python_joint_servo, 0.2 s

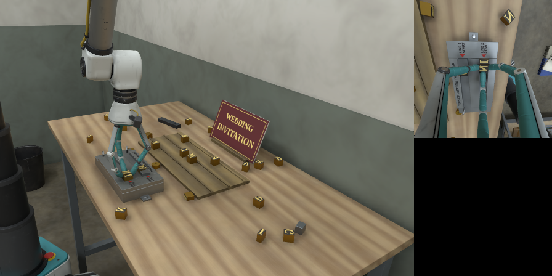R joints 6 113 -85 137 33 -27 -64, 110 -485 55, -6 1 -100, -59 80 5, 16, tips 0 -17 199, 15 11 200, -7 4 197. Torso joints 535. Base. Camera -489 -1112 529, 78 48 -40, 53 -85 3
arm.servo_j([0.100, 1.968, -1.478, 2.391, 0.568, -0.473, -1.113])
arm.gripper.move(0.016)
arm.move_thumb(0.000, -0.017, 0.199)
arm.move_index(0.015, 0.011, 0.200)
arm.move_middle(-0.007, 0.004, 0.197)
torso.move(0.535)
base.move(0.000, 0.000, 0.000)

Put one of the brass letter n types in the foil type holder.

arm.servo_j([0.178, 1.962, -1.590, 2.387, 0.419, -0.472, -1.022])
arm.gripper.move(0.002)
arm.move_thumb(0.000, -0.011, 0.197)
arm.move_index(0.007, 0.000, 0.196)
